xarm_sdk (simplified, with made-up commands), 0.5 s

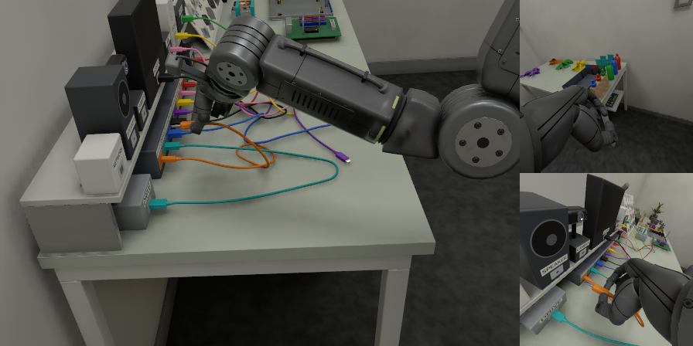R 348 -611 917, 34 -24 -91, -58 -82 0, 1, tips 16 29 91, 16 47 92, 6 38 52, -9 36 47, -18 35 43. L 420 304 1042, 4 -50 -87, -100 -9 1, 4, tips 15 -27 91, 15 -51 92, 6 -36 62, -8 -34 56, -18 -33 50. Base. Camera 690 6 1317, -49 -65 -58, -77 63 -6
right.set_servo_cartesian([348.2, -611.2, 916.6, -179.8, -24.9, -35.4])
right.set_gripper_position(11)
right.move_thumb(16.1, 28.7, 90.6)
right.move_index(15.8, 47.0, 92.0)
right.move_middle(5.7, 37.7, 52.5)
right.move_ring(-8.8, 36.0, 46.9)
right.move_little(-18.3, 35.0, 42.6)
left.set_servo_cartesian([420.3, 304.0, 1041.7, 179.7, -29.9, -84.9])
left.set_gripper_position(40)
left.move_thumb(14.6, -27.4, 90.7)
left.move_index(14.9, -51.3, 91.6)
left.move_middle(5.6, -36.4, 61.8)
left.move_ring(-7.9, -33.9, 55.7)
left.move_little(-17.7, -32.8, 50.2)
base.move(0.0, 0.0, 0.0)

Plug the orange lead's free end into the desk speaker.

right.set_servo_cartesian([390.6, -646.1, 896.0, -179.8, -24.8, -38.7])
right.set_gripper_position(0)
right.move_thumb(18.0, 52.3, 72.5)
right.move_index(20.6, 24.9, 72.8)
right.move_middle(5.7, 37.8, 52.5)
right.move_ring(-9.0, 35.8, 47.0)
right.move_little(-17.7, 34.2, 42.5)
left.set_servo_cartesian([420.3, 304.2, 1041.6, 179.7, -30.0, -84.9])
